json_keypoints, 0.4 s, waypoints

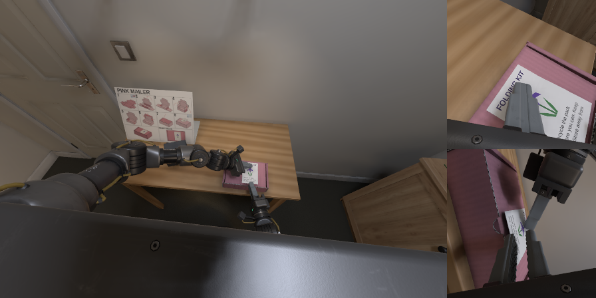R 378 -93 868, 94 26 -20, 21 0 98, 13. L 485 -84 860, 26 -75 -61, -95 -32 0, 0. Base. Head 6 57. Camera 119 7 1560, 54 6 -84, 10 -99 0
{"right": {"points": [264.3, -124.1, 892.0, 374.2, -92.9, 851.9, 381.0, -92.9, 884.2]}, "left": {"points": [453.7, 5.8, 933.4, 475.3, -87.6, 860.5, 494.2, -81.1, 860.5]}, "base": [0.0, 0.0, 0.000], "head": [0.103, 0.995]}

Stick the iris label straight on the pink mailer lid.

{"right": {"points": [222.1, -178.0, 929.2, 327.0, -147.7, 863.5, 344.6, -147.8, 947.4]}, "left": {"points": [430.2, 7.2, 943.8, 451.5, -85.7, 870.1, 470.6, -79.1, 870.2]}, "head": [0.100, 0.994]}
